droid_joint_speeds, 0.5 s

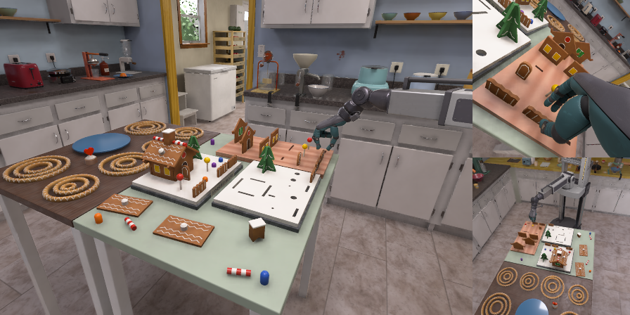R joints 7 85 128 20 -54 -35, 747 -24 59, -1 1 -100, 94 34 -1, 22, tips 15 29 122, 24 66 123, 6 66 123, -9 32 78, -18 32 70. Torso joints 687. Base. Camera 272 908 452, 66 -63 -41, -69 -73 1

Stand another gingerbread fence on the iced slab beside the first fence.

[0.00, -0.06, 0.004, 0.01, 0.06, -0.02, 0.79, 0.000, 0.003, 0.000, 0.000, -0.002, 0.000, 0.000, -0.002, 0.000, 0.000, 0.000, 0.000, 0.000, 0.000, 0.000, 0.000, 0.000, 0.000, 0.000]
